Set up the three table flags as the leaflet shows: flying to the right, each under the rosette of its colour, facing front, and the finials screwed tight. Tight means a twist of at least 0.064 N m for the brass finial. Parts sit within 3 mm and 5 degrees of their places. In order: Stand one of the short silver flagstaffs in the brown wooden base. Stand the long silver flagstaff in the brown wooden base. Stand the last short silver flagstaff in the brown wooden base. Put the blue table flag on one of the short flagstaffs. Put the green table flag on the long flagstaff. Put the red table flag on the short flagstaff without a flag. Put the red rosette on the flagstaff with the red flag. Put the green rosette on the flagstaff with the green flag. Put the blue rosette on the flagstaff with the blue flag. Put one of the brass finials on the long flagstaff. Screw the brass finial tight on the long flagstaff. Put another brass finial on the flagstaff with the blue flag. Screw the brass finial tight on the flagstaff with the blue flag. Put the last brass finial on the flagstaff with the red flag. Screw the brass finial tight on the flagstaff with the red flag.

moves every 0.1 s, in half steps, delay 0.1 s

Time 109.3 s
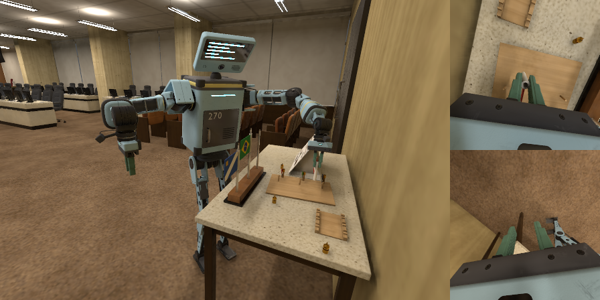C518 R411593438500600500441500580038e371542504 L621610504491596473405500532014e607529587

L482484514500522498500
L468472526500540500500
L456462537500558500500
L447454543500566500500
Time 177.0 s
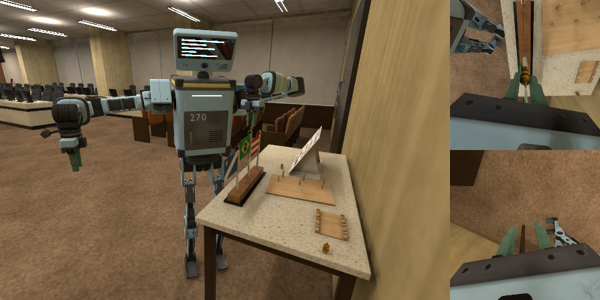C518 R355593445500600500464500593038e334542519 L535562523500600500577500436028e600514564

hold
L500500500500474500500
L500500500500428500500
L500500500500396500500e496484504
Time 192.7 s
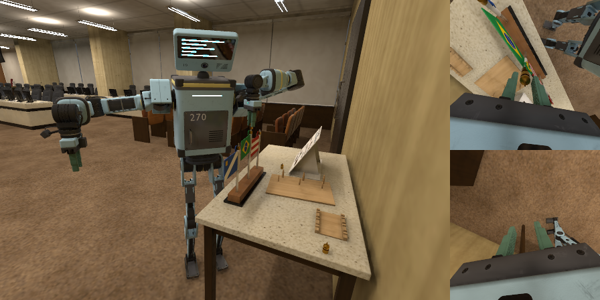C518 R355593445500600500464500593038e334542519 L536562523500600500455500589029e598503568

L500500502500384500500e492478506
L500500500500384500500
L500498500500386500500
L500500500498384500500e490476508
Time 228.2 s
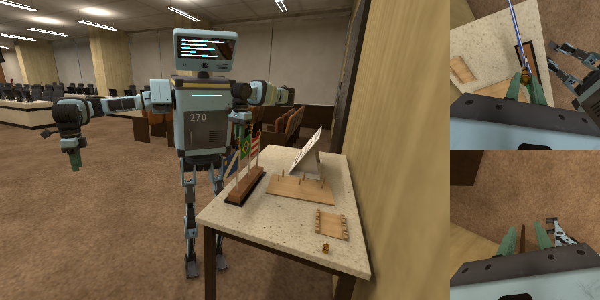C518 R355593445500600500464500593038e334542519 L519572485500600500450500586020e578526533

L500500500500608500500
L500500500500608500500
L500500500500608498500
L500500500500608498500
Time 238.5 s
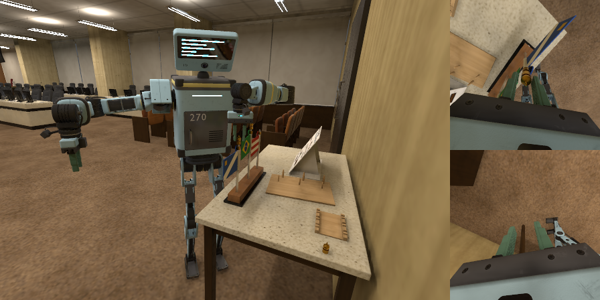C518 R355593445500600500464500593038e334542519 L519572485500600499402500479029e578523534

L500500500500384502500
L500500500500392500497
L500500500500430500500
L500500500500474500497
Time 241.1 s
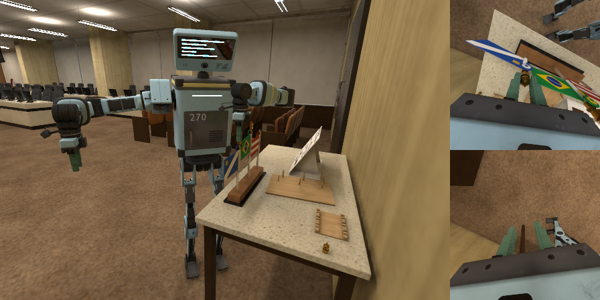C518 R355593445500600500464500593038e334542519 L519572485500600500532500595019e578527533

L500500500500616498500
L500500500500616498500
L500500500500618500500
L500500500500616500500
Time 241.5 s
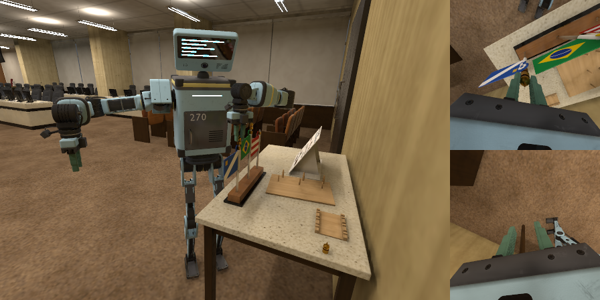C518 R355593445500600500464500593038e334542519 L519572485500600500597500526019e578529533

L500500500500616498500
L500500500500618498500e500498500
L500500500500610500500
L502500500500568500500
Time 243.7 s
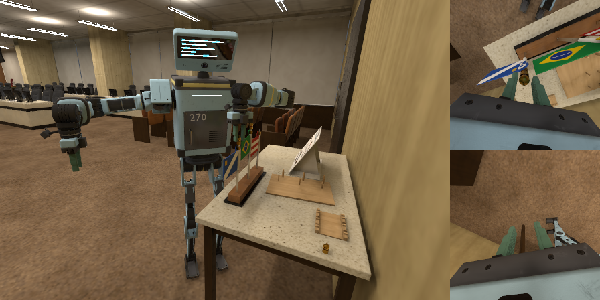C518 R355593445500600500464500593038e334542519 L519572485500600500581500559029e578528533

L500500500500382502500
L502500500500384502500
L500500500500384500500
L500500502500384500500e500488502
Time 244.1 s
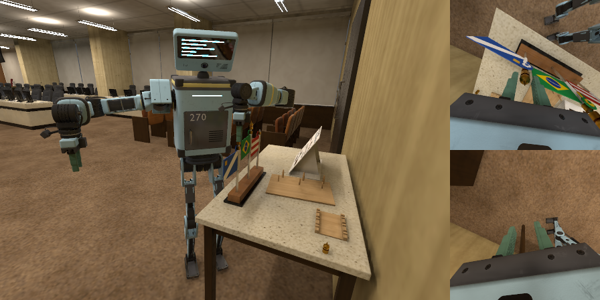C518 R355593445500600500464500593038e334542519 L519572485500600500507500600029e578527533

L500500500500384500500
L500500500500384502500
L500500500500384502500
L500498500500384500500
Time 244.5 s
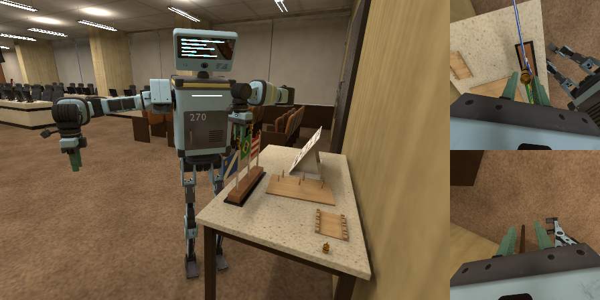C518 R355593445500600500464500593038e334543519 L519572485500600500421500561029e578525533

L500500500500384500500
L500500500500384500500e500486502
L500500500500384500500
L500498500500384500500
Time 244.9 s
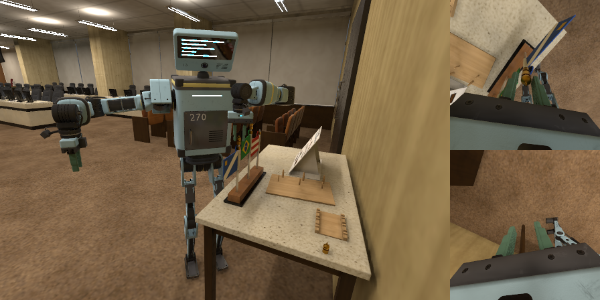C518 R355593445500600500464500593038e334543519 L519572485500600500401500489029e578523534

L500500500500384502500
L500500500500408502497
L500500500500456500500
L500500500500490500497
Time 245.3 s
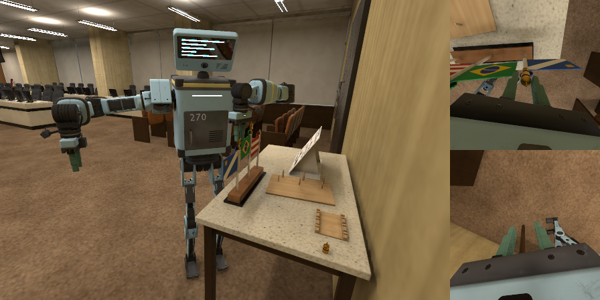C518 R355593445500600500464500593038e334542519 L519572485500600500442500419026e578522534

hold
L500500500500500500497
hold
L500500500500500500497
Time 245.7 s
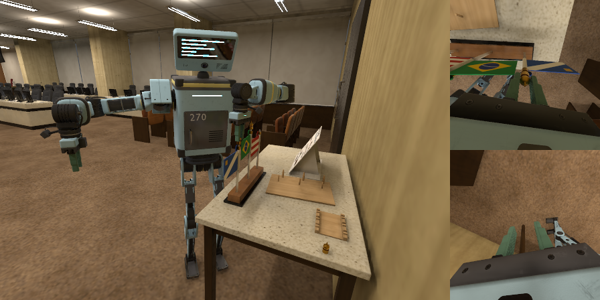C518 R355593445500600500464500593038e334542519 L519572485500600499443499418020e578522534

hold
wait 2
L500500500500548500500
L500500500500598498500
L500500500500616498500
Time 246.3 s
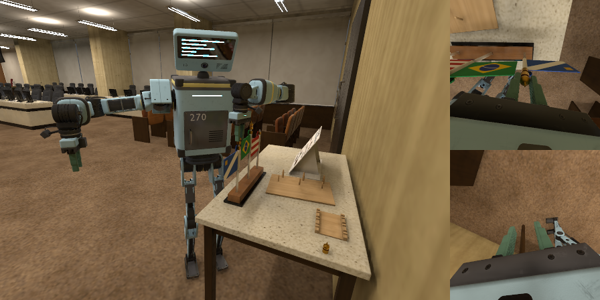C518 R355593445500600500464500593038e334542519 L519572485500600500425500434020e578523534

L500500500500616500500e500504500
L500500500500616500500
L500500500500618498500
L500500500500618498500
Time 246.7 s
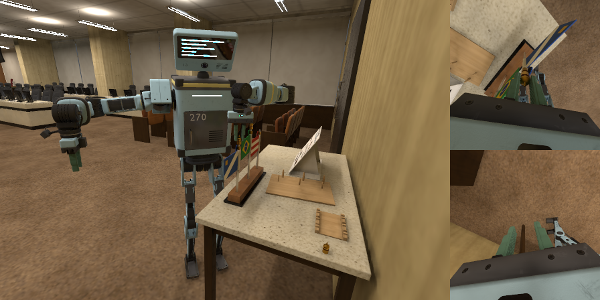C518 R355593445500600500464500593038e334542519 L519572485500600499400500504020e578523534

L500500500500616500500
L500500500500616500500
L500500500500616500500
L500500500500618498500
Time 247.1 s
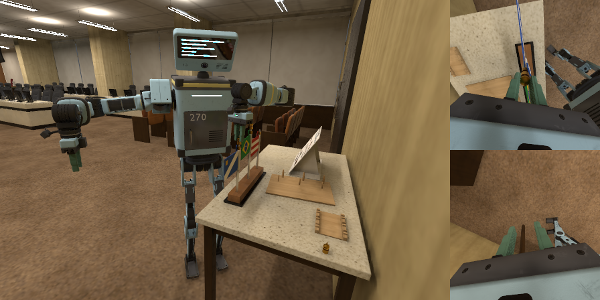C518 R355593445500600500464500593038e334543519 L519572485500600500448500585020e578526533

L500500500500618498500
L500500500500618500500e502500500
L500500500500616500500
L500500502500616500500
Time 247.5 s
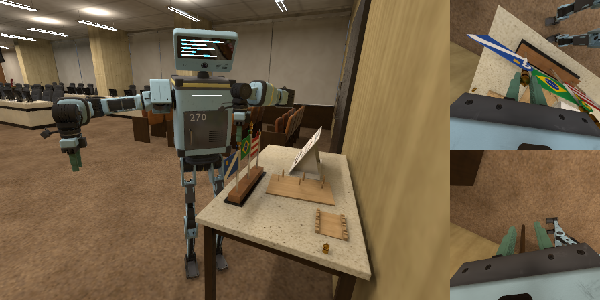C518 R355593445500600500464500593038e334542519 L519572485500600500522500597020e578527533

L500500500500616500500
L502500500500616498500
L500500500500616498500
L500500500500616498500
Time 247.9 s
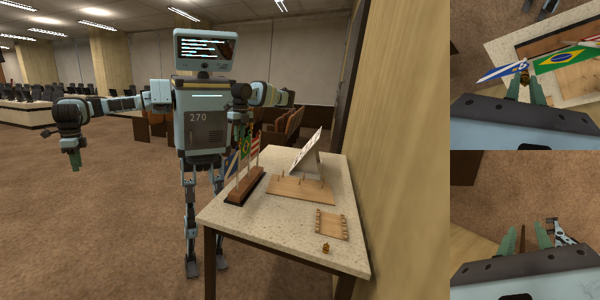C518 R355593445500600500464500593038e334542519 L519572485500600500589500546020e578529533

L500500500500616500500
L500500500500618500500
L500500500500608498500e498498500
L500500500500568498500
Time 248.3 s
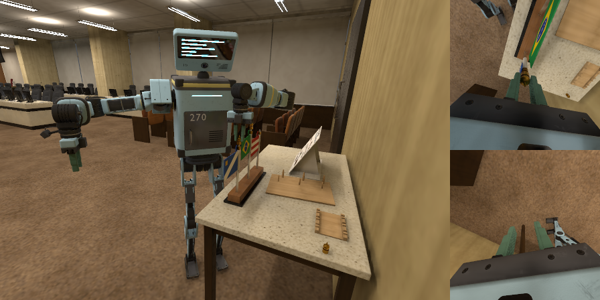C518 R355593445500600500464500593038e334542519 L519572485500600500592500462020e578530533

L500500500500524500500
L500500500500504500500
hold
L500500500500500500509
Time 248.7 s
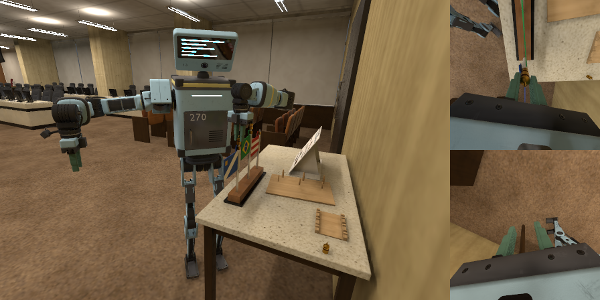C518 R355593445500600500464500593038e334543519 L519572485500600500576500436020e578530533

hold
hold
hold
L500500500500492500500
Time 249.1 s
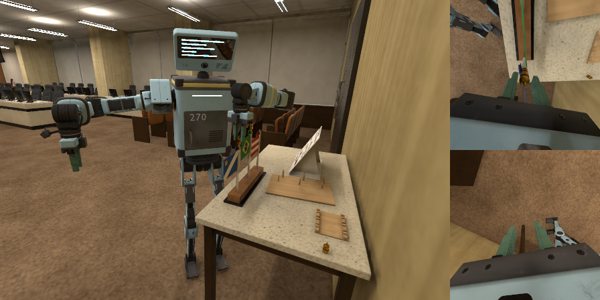C518 R355593445500600500464500593038e334543519 L519572485500600500576500435029e578530533

L500500500500452500500
L500500500500408500500
L500500500500388500500
L500500500500382500500
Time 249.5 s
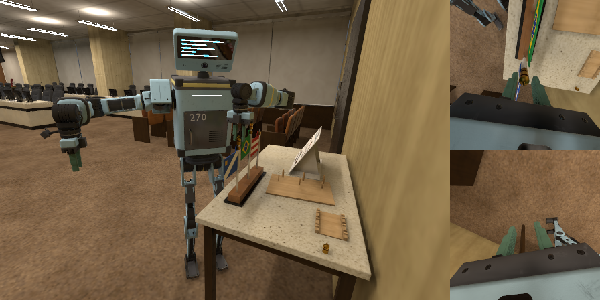C518 R355593445500600500464500593038e334543519 L519572485500600500597500476029e578529533

L500500500500382502500
L500500500500384502500e502490502
L500500500500382502500
L500498500500382500500
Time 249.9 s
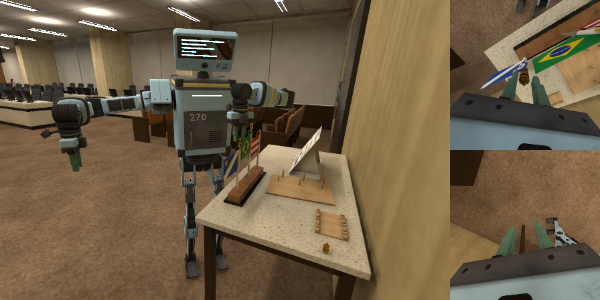C518 R355593445500600500464500593038e334543519 L519573485500600500587500550029e578528533

L500500500500384500500
L500500500500384500500
L500500500500384502500
L500500500500384502500
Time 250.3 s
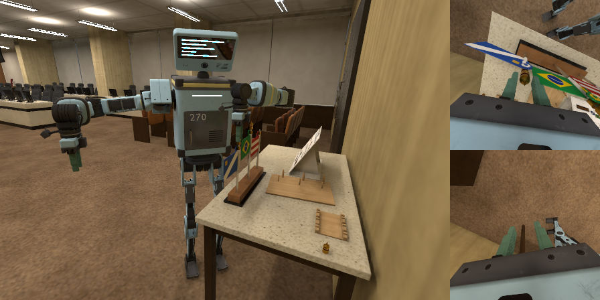C518 R355593445500600500464500593038e334542519 L519572485500600500507500600029e578527533

L500500500500384500500e500488502
L500500500500384500500
L500498500500382500500
L500500500500382502500
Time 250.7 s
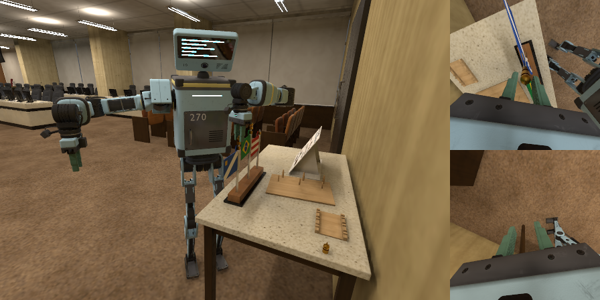C518 R355593445500600500464500593038e334542519 L519572485500600500436500577029e578525533

L500500500500384500500
L500500500500384500500
L500500500500384500500e500486502
L500500500500384502500
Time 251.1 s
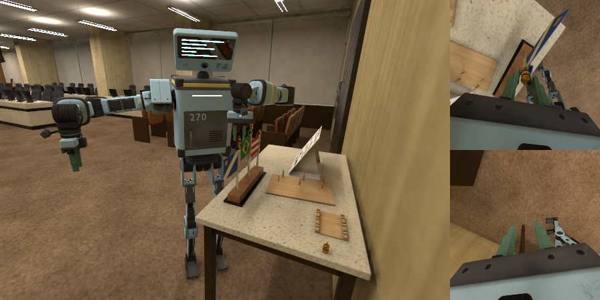C518 R355593445500600500464500593038e334543519 L519572485500600500401500489029e578523534

L500498500500384500500
L500500500500390500497
L500500500500432500500
L500500500500476500500
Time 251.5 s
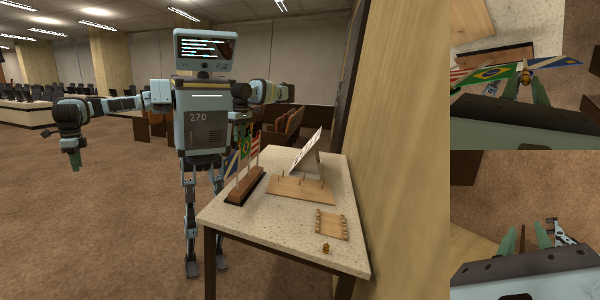C518 R355593445500600500464500593038e334542519 L519572485500600500434500425029e578522534

L500500500500496500497
hold
L500500500500502500497
hold
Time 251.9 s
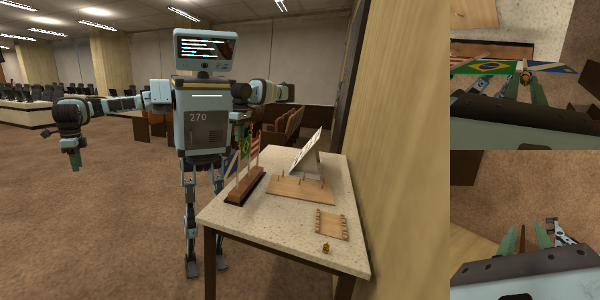C518 R355593445500600500464500593038e334542519 L519572485500600500443500418020e578521534

L500500500500500500497
hold
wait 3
L500500500500548500500
L500500500500598500500
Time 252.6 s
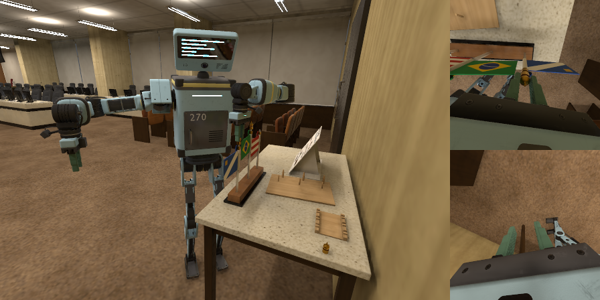C518 R355593445500600500464500593038e334542519 L519572485500600500440500420020e578522534

L500500500500616500500
L500500500500616500500
L500500500500616498500e500502500
L500500500500618498500
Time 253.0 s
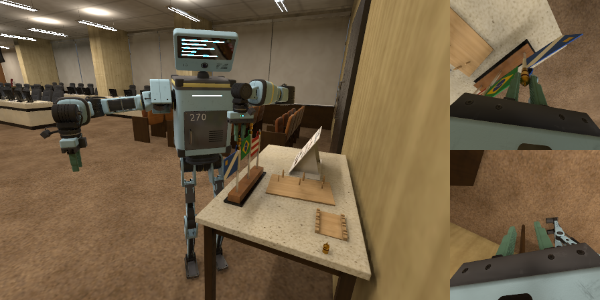C518 R355593445500600500464500593038e334542519 L519572485500600500400500493020e578524533

L500500500500618500500
L500500500500616500500
L500500500500616500500
L500500502500618498500
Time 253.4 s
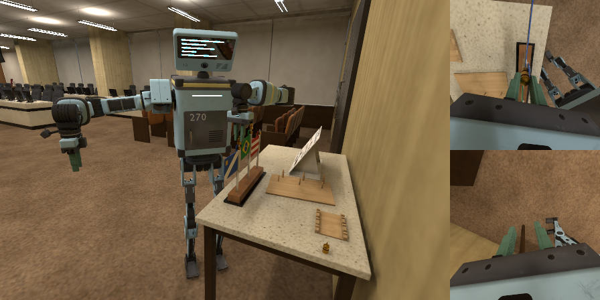C518 R355593445500600500464500593038e334543519 L519572485500600500431500572020e578526533

L500500500498618498500
L500500500500618500500
L500500500500616500500
L500500500500616500500e500500500
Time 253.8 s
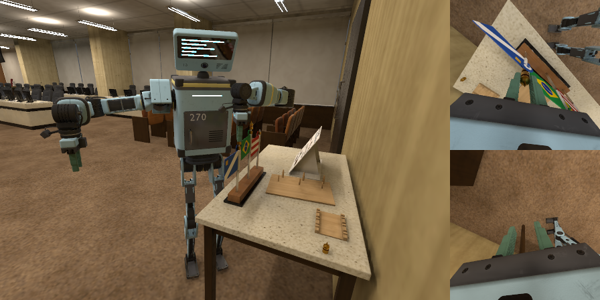C518 R355593445500600500464500593038e334543519 L519572485500600500501500600020e578527533

L500500500500616498500
L500500500500616498500
L500500500500616500500
L502500500500616500500
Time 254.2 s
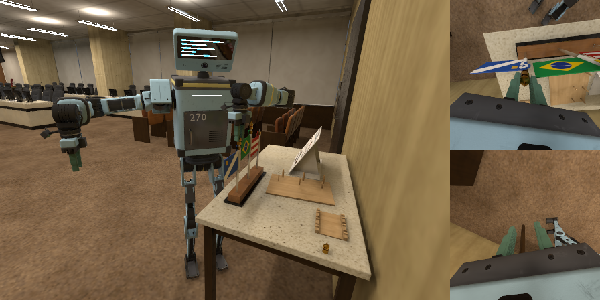C518 R355593445500600500464500593038e334543519 L518572485500600499577500564020e578528533

L502500500500616498500
L500500500500616498500
L498500500500618498500
L500500500500610498500
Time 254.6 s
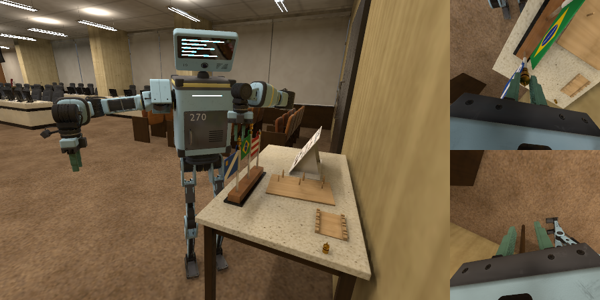C518 R355593445500600500464500593038e334543519 L519572485500600499596500472020e578530533

L500500500500570500500
hold
hold
hold
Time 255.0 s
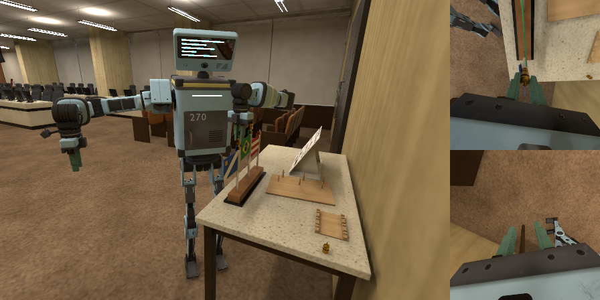C518 R355593445500600500464500593038e334543519 L519572485500600500576500436020e578531533

L500500500500500500509
hold
hold
hold
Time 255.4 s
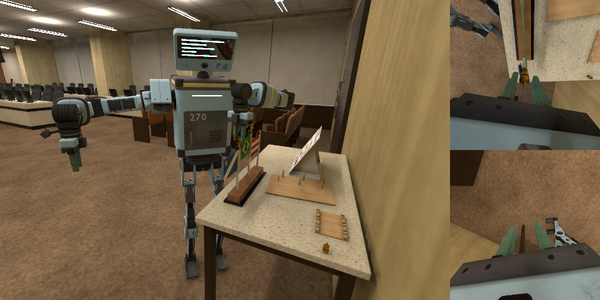C518 R355593445500600500464500593038e334543519 L519572485500600500576500435029e578531533

L500500500500474500500
L500500500500428500500e500490500
L500500500500394500500
L500500500500384500500
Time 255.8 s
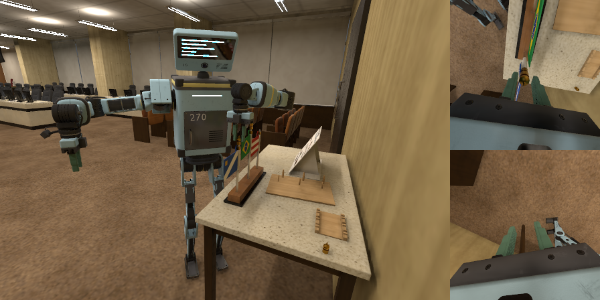C518 R355593445500600500464500593038e334542519 L519572485500600499597500476029e578529533

L500500500500382502500
L500500500500382502500
L500500500502384502500
L500500500502384500500
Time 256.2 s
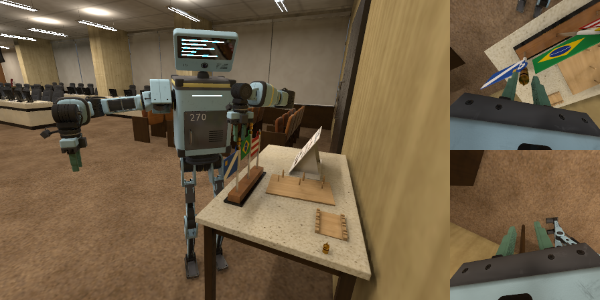C518 R355593445500600500464500593038e334542519 L519572485500600499586500550029e578529533

L500500500500384500500e500488502
L500500500498384500500
L500498500500384500500
L500500500500384502500
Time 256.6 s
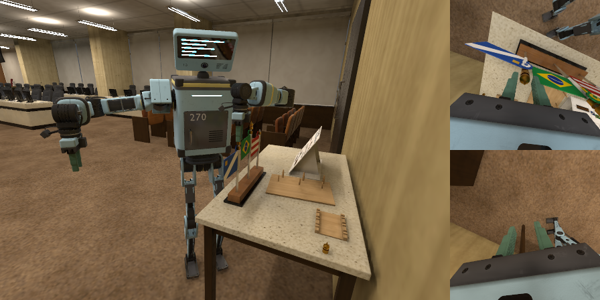C518 R355593445500600500464500593038e334543519 L519572485500600500507500600029e578527533

L500500500500382502500
L500500502500384500500
L500500500500384500500
L500500500500384500500e500486502
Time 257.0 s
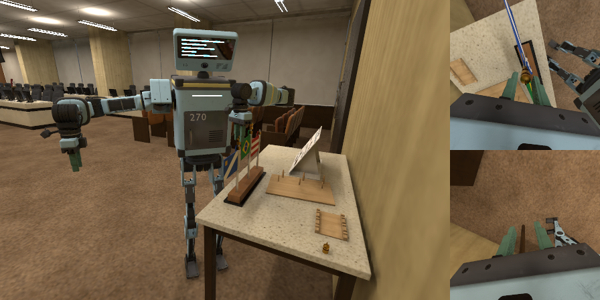C518 R355593445500600500464500593038e334543519 L519572485500600500428500569029e578526533

L500500500500384502500
L500498500500384502500
L500500500500384500500
L500500500500384500500
